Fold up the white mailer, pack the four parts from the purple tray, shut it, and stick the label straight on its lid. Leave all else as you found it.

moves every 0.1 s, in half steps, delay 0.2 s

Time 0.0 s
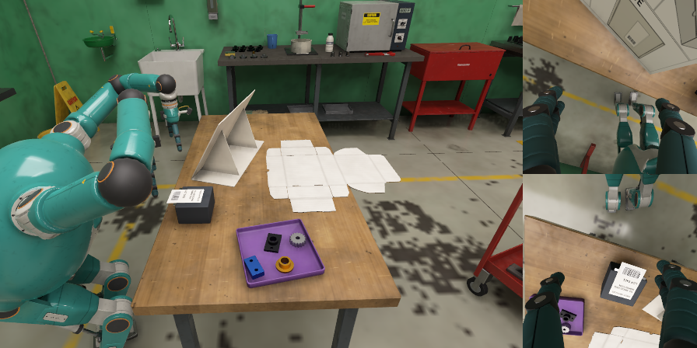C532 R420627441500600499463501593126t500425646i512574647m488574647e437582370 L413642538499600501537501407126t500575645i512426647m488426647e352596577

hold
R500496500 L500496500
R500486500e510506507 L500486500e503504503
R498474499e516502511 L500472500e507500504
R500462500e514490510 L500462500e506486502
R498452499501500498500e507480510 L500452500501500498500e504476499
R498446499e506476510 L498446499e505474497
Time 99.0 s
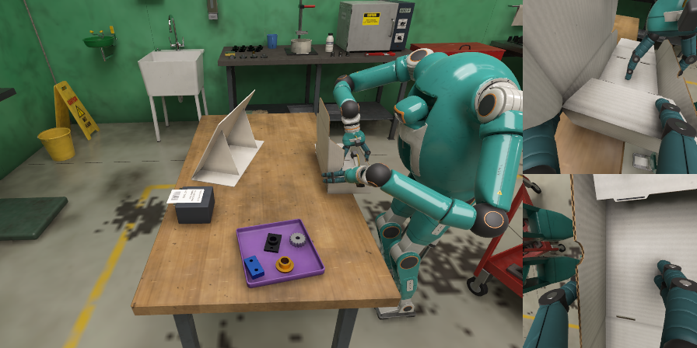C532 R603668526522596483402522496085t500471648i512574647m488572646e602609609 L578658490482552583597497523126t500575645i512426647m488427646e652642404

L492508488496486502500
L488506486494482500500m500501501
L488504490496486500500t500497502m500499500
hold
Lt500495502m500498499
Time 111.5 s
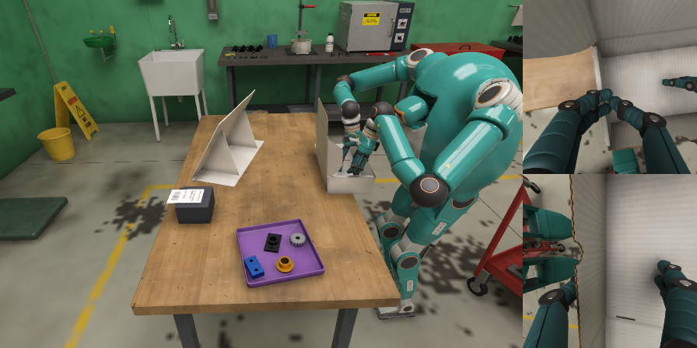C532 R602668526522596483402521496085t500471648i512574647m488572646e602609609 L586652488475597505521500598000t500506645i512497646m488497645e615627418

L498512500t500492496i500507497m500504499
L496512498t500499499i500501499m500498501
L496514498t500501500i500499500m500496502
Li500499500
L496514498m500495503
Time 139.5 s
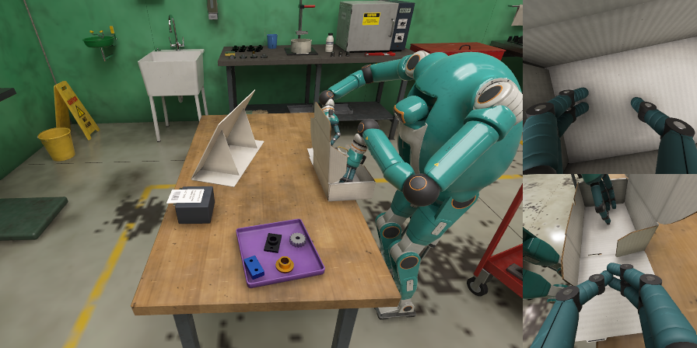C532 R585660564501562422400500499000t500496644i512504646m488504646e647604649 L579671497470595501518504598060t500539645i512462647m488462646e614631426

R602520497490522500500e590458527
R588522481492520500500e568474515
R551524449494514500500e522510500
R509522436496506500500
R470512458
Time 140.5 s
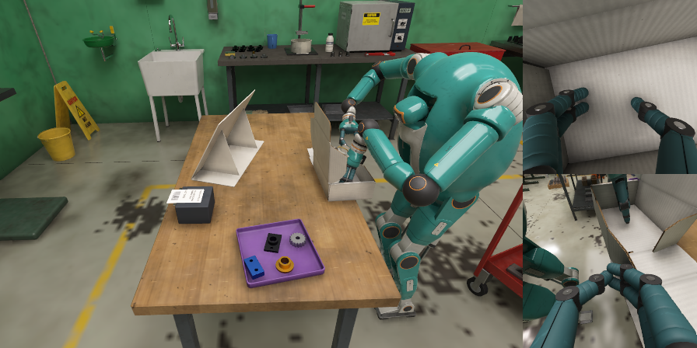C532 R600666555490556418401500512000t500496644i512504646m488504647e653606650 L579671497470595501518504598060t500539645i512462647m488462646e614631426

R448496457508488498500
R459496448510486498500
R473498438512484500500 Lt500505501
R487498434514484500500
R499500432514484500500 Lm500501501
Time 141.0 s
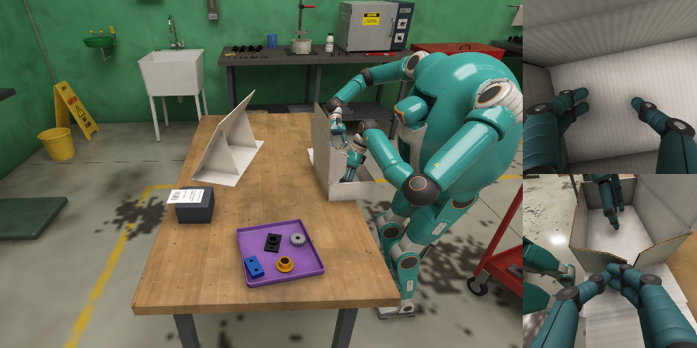C532 R587665545501563422400500499000t500496645i512503646m488504646e634611641 L579671497470595501518504598060t500539645i512462647m488462646e614631426

R507500432514482502500
R513500434516478502500
R515500444514480502500t500502499e446494455
R510502470508490500500t500504498i500497499m500496499
Rt500505497i500496498m500496498
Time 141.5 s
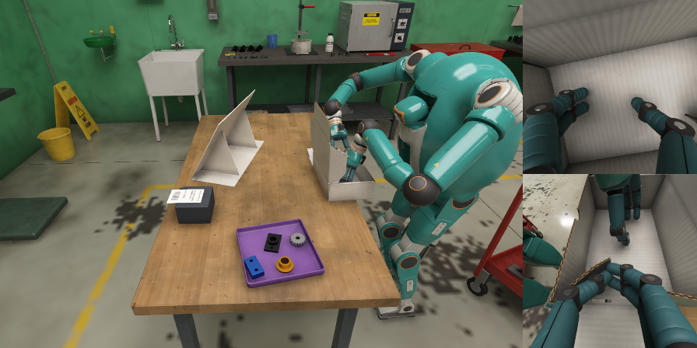C532 R588665528512573433402500482000t500496645i512504646m488504646e618612629 L579671497470595501518504598060t500539645i512462647m488462646e614631426

Rt500506497i500495498m500495498
Ri500494498
Rt500507497i500493497m500494497 Lm500500501
R496488504t500508496
R488448512
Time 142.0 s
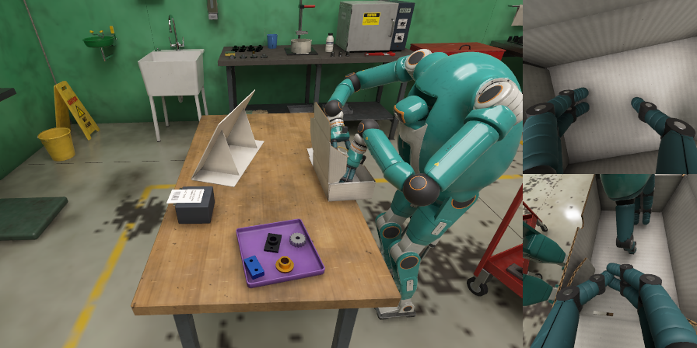C532 R589665526514574435402500479000t500497644i512503646m488503646e617612628 L579671497470595501518504598060t500539645i512462647m488463646e614631426

R488422524496506502500m500494497
R504440544488516502500t500509496i500493497m500493497
R519472560480526500500i500492497 Lt500504501
R527492566476530500500i500492496
R529500564478530500500t500507496i500493497m500494497
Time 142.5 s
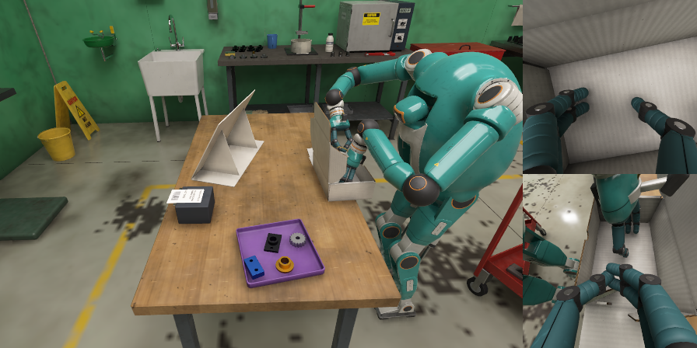C532 R589652533508571430401498487000t500498644i512503646m488503646e626604639 L579671497470595501518504598060t500539645i512462647m488463646e614631426

R529504562478530500500t500507496i500494497
R529504560476530502500t500505498i500496498m500496498 Lm500500502
R529506560476530502500t500501500i500499500m500499500
R529512556478528504500t500499500i500500499m500501500e598482525
R528528548480526508500i500501500e598510513 Lm500499501
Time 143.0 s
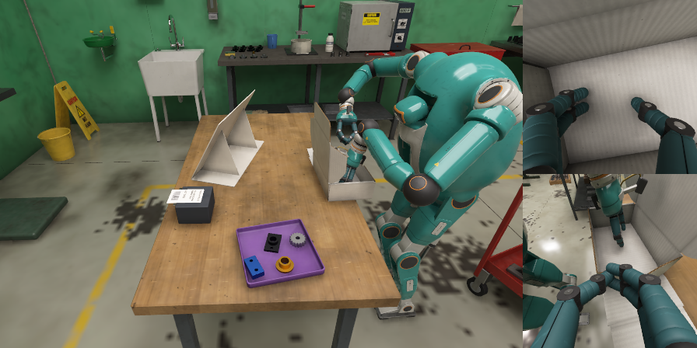C532 R598651549485554417401498516000t500497644i512503646m488503646e654598653 L579671497470595501518504598060t500539645i512462647m488462647e614631426

R526540540482524514500i500500499 Lt500504501
R526552534482524518500t500501499i500498499m500498499
R528560530482524522500
R528566528482524522500i500498500
R526566526482522522500
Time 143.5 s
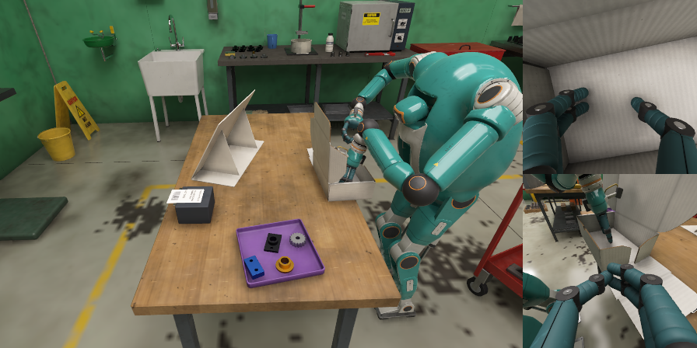C532 R605659560461535415408492539000t500496644i512504646m488504646e686614649 L579671497470595501518504598060t500539645i512462647m488462647e614631426

R520570520484522524500
R512576512484522524500e573590379 Lt500504501
R496584498484522522500e531586382
R480580486486518520500
R464554472490510512500
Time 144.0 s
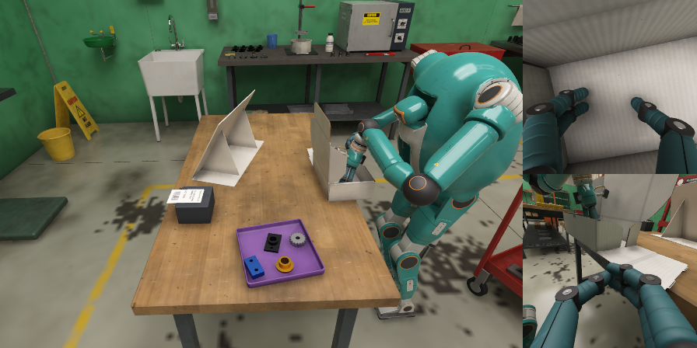C532 R610677565439510422422481559000t500496644i512504646m488504646e710640619 L579671498470595501518504598060t500539645i512462647m488462647e614631426

R454524464496506504500
R452508460500502500500
R456502464
R472500478
R490500492
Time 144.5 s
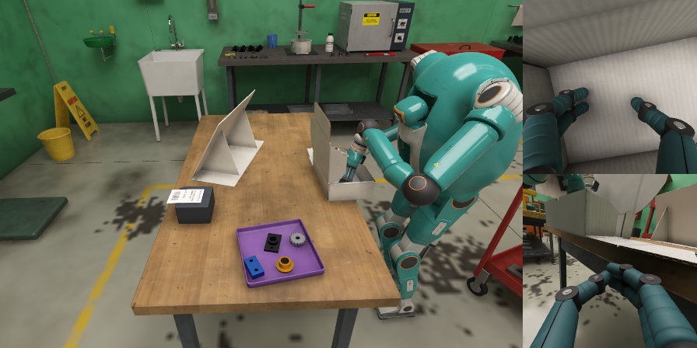C532 R599686557433499426428479566000t500496644i512504646m488504646e702651607 L579671498470595501518504598060t500539645i512462647m488462647e614631426

hold
hold
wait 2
R496502502
hold
hold
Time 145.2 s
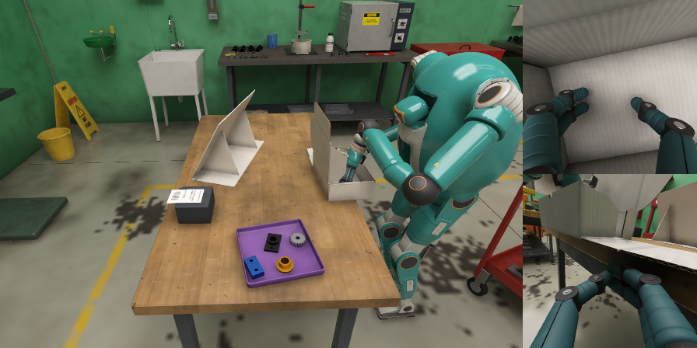C532 R597686555433500426428479566000t500496644i512504646m488504646e701651607 L579671498470595501518504598060t500539645i512462647m488462647e614631426

R498498500502500502500
R498478500510500512500t500497500i500503500m500502500
R500458500520498520500t500483502i500516501m500516502
R500458502526494522500t500472502i500525501m500526502e506484528
R500466504528492520500t500470501i500528501m500529501e502480538
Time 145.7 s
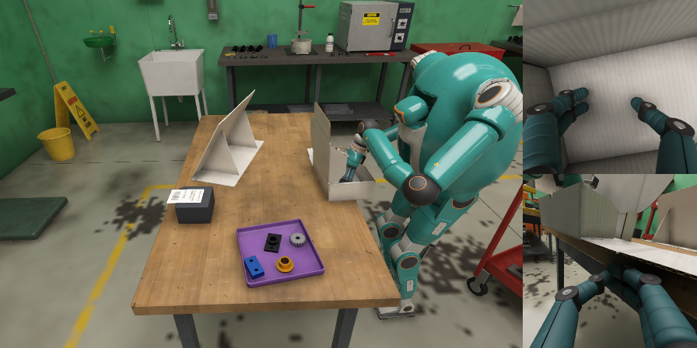C532 R597683555433499426429472565000t500494644i512505646m488505646e703650608 L579671498470595501518504598060t500539645i512462647m488462647e614631426

R500472502528486516500i500524499m500521499
R498474502530482512500i500522498
R492474500528480510500i500517498m500512500
R492476498528478510500i500513499m500505500
R490478494528478510500m500501500
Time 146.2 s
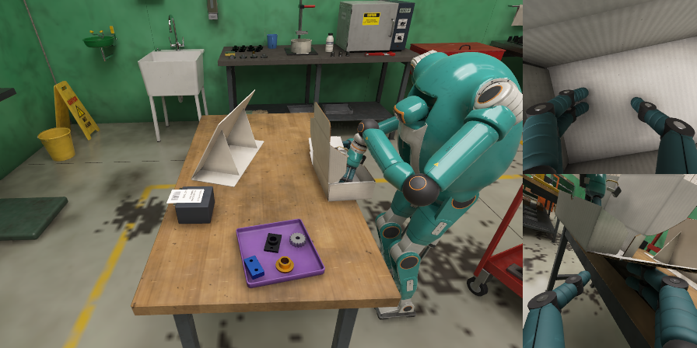C532 R598675556441510420429446545056t500462646i512536646m488535647e699644621 L579671498470595501518504598060t500539645i512462647m488462647e614631426

R488478494528478512500
R488474494526476512500i500502500
R488474494526476512500i500501501
R486474494524476514500i500500501
R486474490524474514500i500499501
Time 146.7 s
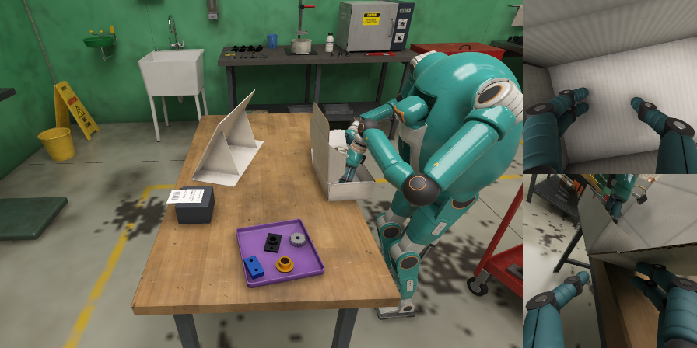C532 R596669554457526413430430514062t500462646i512543645m488538647e685635636 L579671498470595501518504598060t500539645i512462647m488462647e614631426

R486476486524474514500i500498501e436466531
R486478486522474514500i500498501e436468525
R486480484522474514500i500498501
R486480480522474516500
R484478478520474516500i500499501
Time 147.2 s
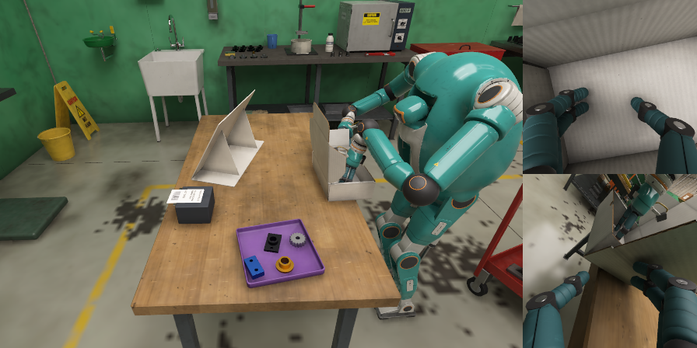C532 R594663552473540412440422483059t500462646i512539646m488537647e669627643 L579671498470595501518504598060t500539645i512462647m488462647e614631426

R484476476520474514500
R482468474526476512500i500501500
R482462474530480508500
R482468474530482508500
R484478474530482508500
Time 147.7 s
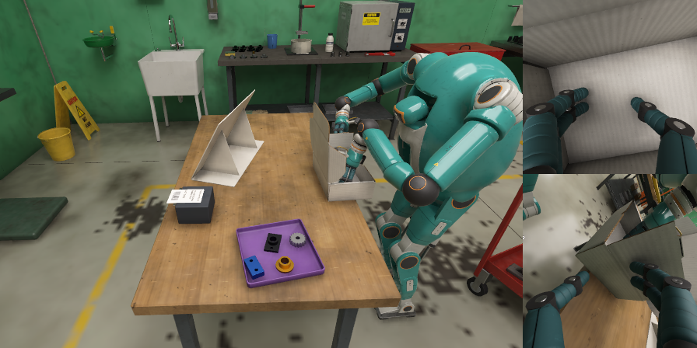C532 R590656546487556418459422453057t500462646i512535647m488537647e650619644 L579671498470595501518504598060t500539645i512462647m488462647e614631426

R486486474532482508500i500505501
R486490472532484506500i500506501
R486496470532484506500i500507501
R486500470532482508500i500507501
R486506472534482508500
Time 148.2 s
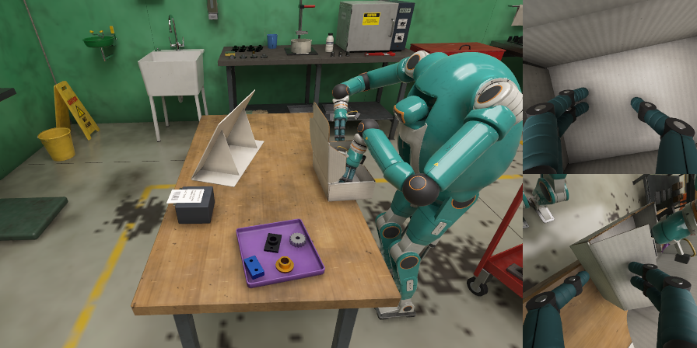C532 R587651541493576436474437427057t500462646i512535646m488537647e630613638 L579671498470595501518504598060t500539645i512462647m488462647e614631426

R486512476534484508500i500505501
R484516480532484506500i500504500
R484516482532482506500
R484518484532482508500i500501500
R484520486532484508500
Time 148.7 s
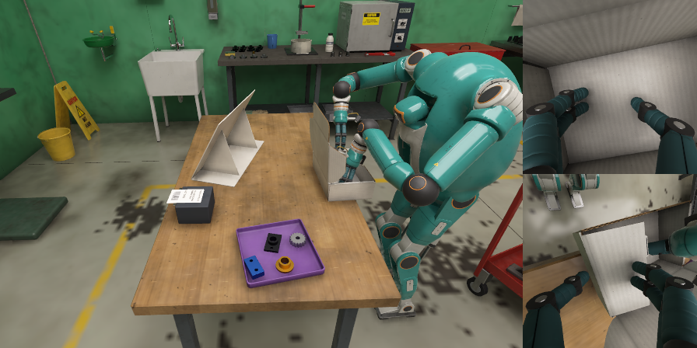C532 R583653535495592460491460409060t500462646i512540647m488537647e613610624 L579671498470595501518504598060t500539645i512462647m488462647e614631426

R486524492534486508500i500499500
R488528496534486506500i500498500
R492542500532492504500i500497500
R494550504528498502500i500496500
R496536506518500502500
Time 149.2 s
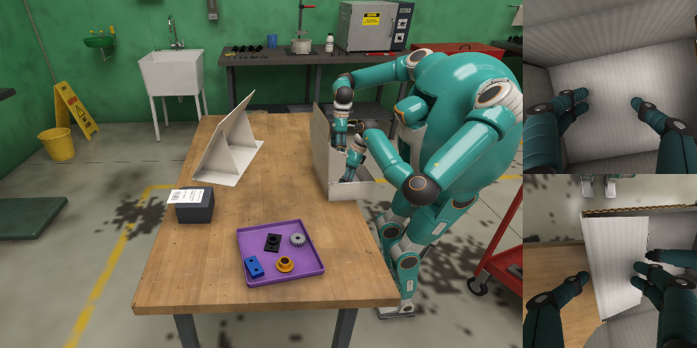C532 R580659534492599488507489401060t500462646i512541647m488537647e602608611 L579671498470595501518504598060t500539645i512462647m488462647e614631426

Ri500497500 Lm500499500
R498504502502500500500i500497500
hold
R498504500t500504500i500499500m500496500 Lm500500501
R498512506t500505500i500500501m500495500
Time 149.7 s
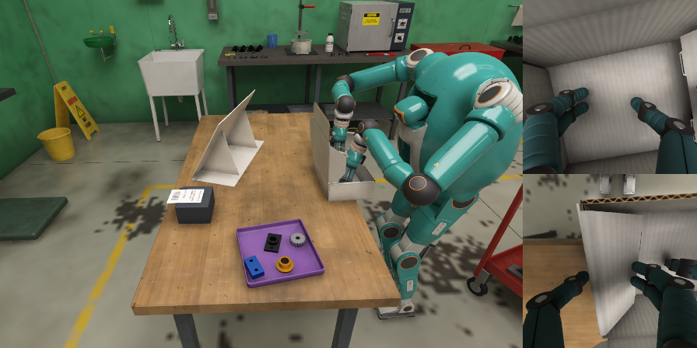C532 R580665535491600499507500400059t500462646i512538646m488537647e601609607 L579671498470595502518504598060t500539645i512462647m488462646e614631426

R498520512t500505500i500501500m500499500
R498522514t500505500m500501500
R496522514t500505500
R496522514t500505500
R496522514t500506500
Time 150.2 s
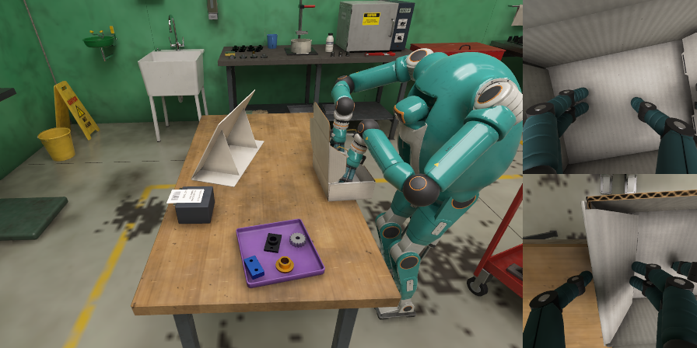C532 R580668537491600499507500400053t500468646i512539647m488537646e603610610 L579671498470595502518504598060t500539645i512462647m488462646e614631426

Rt500506500
R498506504t500506500 Lm500500502
Rt500506500
Rt500506500m500499500
Rt500506500m500499500 L496526498
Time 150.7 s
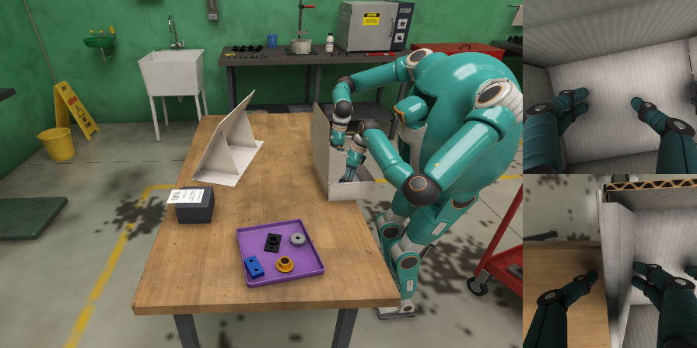C532 R579671539491600499507500400045t500476646i512539646m488538647e604611611 L579671497470595502518504598060t500539645i512462647m488462646e614631426

Rt500506500
Rt500506500m500499500
Rt500506500
Rt500506500
Rt500506500 L498524498
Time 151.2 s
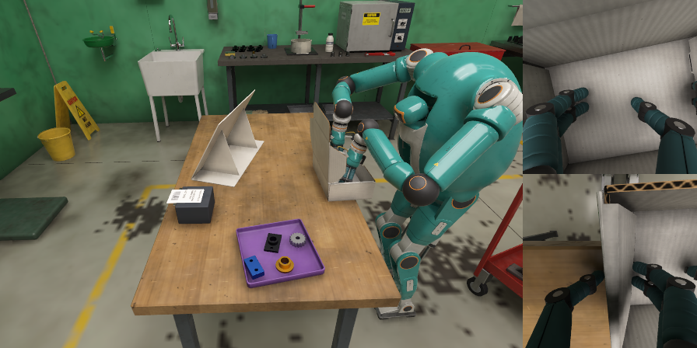C532 R579671539491600499507500400036t500485646i512539646m488538647e604611611 L579671498470595501518504598060t500539645i512462647m488462647e614631426

Rt500506500m500499500
Rt500504498i500496500m500496500
Rt500512493i500488499m500488499
Rt500520488i500481497m500481497
Rt500522487i500481496m500481496
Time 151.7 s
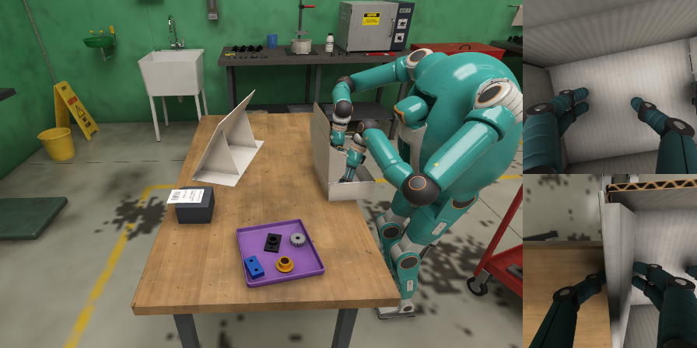C532 R579671539491600499507500400030t500491646i512539647m488538647e604611611 L579671498470595501518505598059t500539645i512462647m488462647e614631426

Rt500523487i500482496m500481495
Rm500482496 Lm500500501
hold
Ri500487497m500486497
Ri500490498
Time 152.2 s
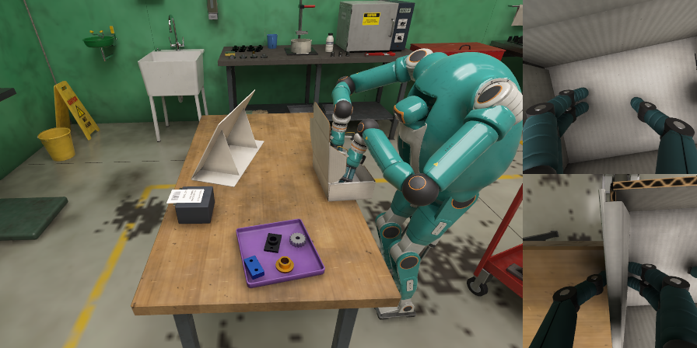C532 R579671540491600500507501400017t500495644i512529645m488529646e604611611 L579671498470595501518505598059t500538645i512462647m488462647e614631426

Rm500490497
hold
Lt500505501
Rt500519489
Lm500501500
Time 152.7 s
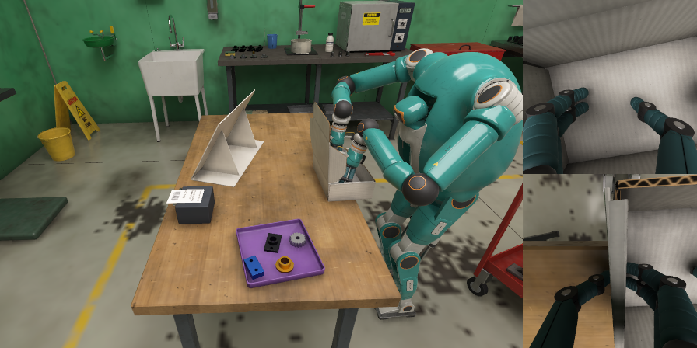C532 R579672540491600500507501400013t500496643i512526645m488526645e604611611 L579671498470595501518505598059t500538645i512462647m488461647e614631426

hold
hold
Lt500506501
hold
hold
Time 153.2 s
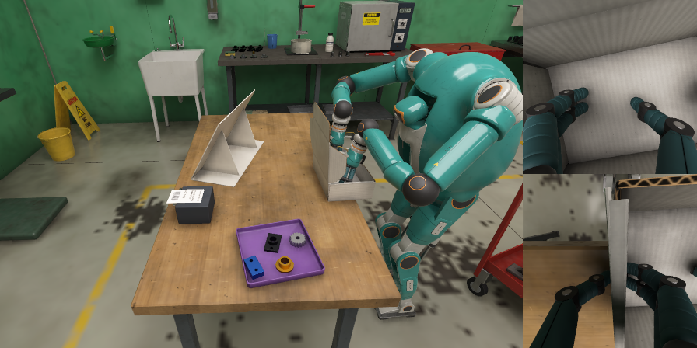C532 R579672540491600500507501400012t500496643i512526645m488526645e604611611 L579671498470595502518504598059t500538645i512462647m488461646e614631426

R498494490
R498490490
R498486490498500500500
R498482490t500522489i500489497m500487497 L498524496
R498482490t500522488 Lm500502501
Rt500523488i500489497 Lt500506501
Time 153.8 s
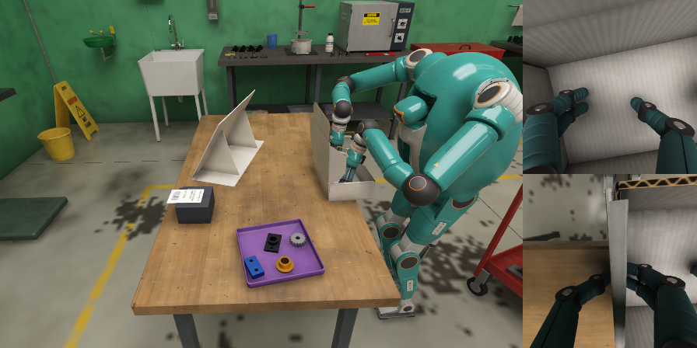C532 R579671540492600501507501400011t500497644i512525645m488525645e604611611 L579671498470595502518504598059t500538645i512462647m488461646e614631426

Rt500524486i500489497m500488496
hold
Rt500523486i500491498m500489497 L498526498m500502501
hold
R500492486
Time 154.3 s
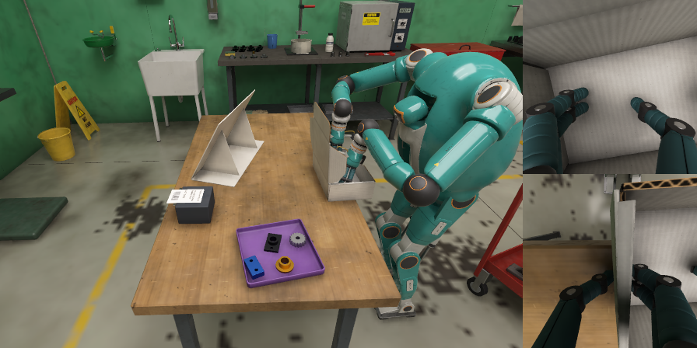C532 R579670541492600501506502400004t500499645i512520645m488520645e604611611 L579671498470595502518504598059t500538645i512462647m488462646e614631426

R500502486
R500512488
R500514488
R500516488t500522486
Rt500523485i500489496m500488496
L498526498
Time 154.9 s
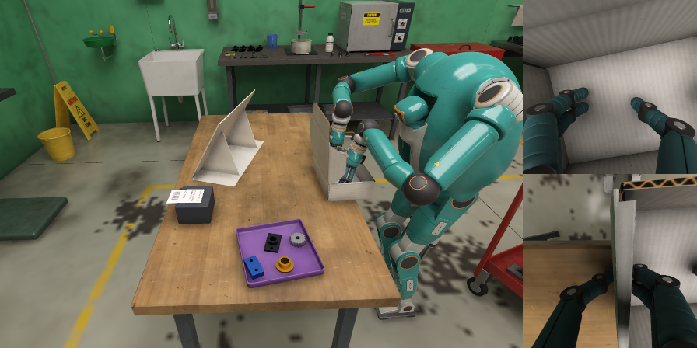C532 R579671541491600500507501400003t500500645i512520645m488520645e604611611 L579671497470595501518505598059t500538645i512462647m488461647e614631426

Rt500522486 Lm500503501
hold
L498524498
Rt500521487i500491497m500489496 Lt500509501i500497500m500500501
R500508492t500519489i500493498m500492497 Lt500510501
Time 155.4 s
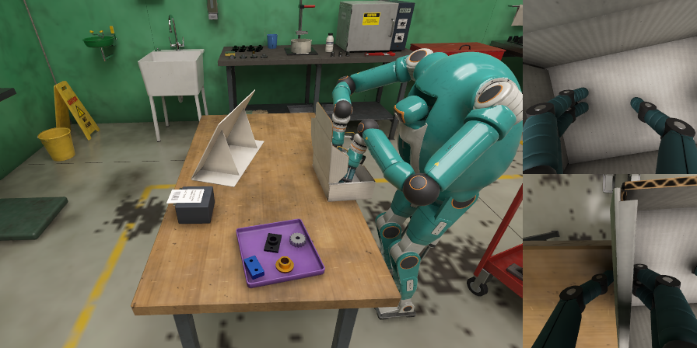C532 R579672541491600500507501400003t500499645i512520644m488520645e604611612 L579671497470595501518505598060t500538645i512462647m488461647e614631426

R498502498t500517491i500495499m500493498 L498516498i500498500m500499501
Rt500515492i500495499m500494499 L498478498t500511501
Rt500514493i500495499 L498432500m500498501
Rt500511494m500492498 L498394502t500501500m500498500e464458514
L504396492500498500500t500495500e466454508
Rt500510494m500492498 L510434456502490504500t500494499m500499499
